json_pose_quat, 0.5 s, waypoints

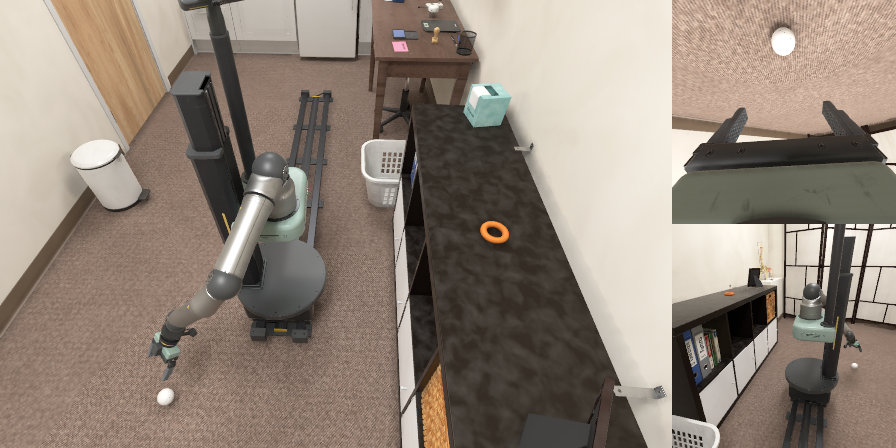R -411 -417 264, -46 -42 -78, 68 -74 0, 110. Base. Camera 249 -884 1603, 0 65 -76, 100 0 0
{"arm": {"position": [-0.411, -0.417, 0.264], "rotation": [0.120, 0.880, 0.342, -0.307], "gripper": 0.110}, "base": [0.000, 0.000, 0.000]}

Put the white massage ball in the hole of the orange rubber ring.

{"arm": {"position": [-0.411, -0.416, 0.145]}}
